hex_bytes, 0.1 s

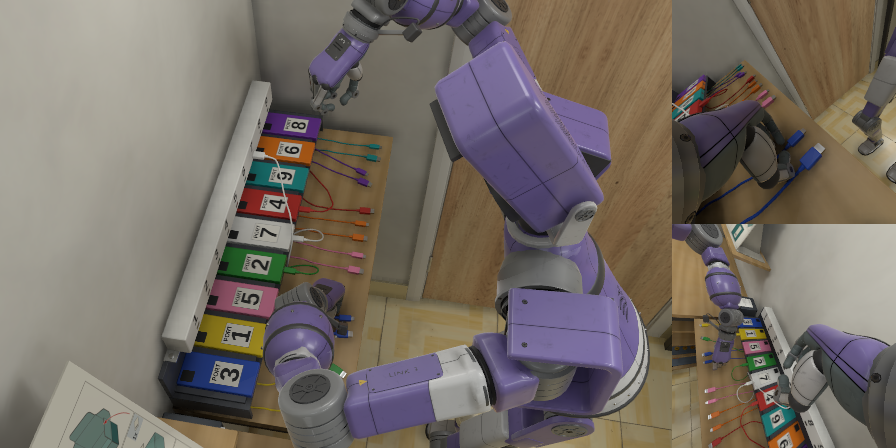R 3 815 832, 1 100 0, -81 1 -58, 4, tips 18 33 107, 18 61 108, 6 44 74, -10 40 66. L -5 1220 621, 4 100 -7, -36 -5 -93, 5, tips 17 -33 106, 18 -61 108, 7 -44 74, -10 -40 66. Base. Camera 2078, 0 82 58, 100 0 0

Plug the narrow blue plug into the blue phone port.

800800800800800800F4A8008008008008008008008008008008008008157FF806800800800F2B800800800800800800800800800800800800800800800
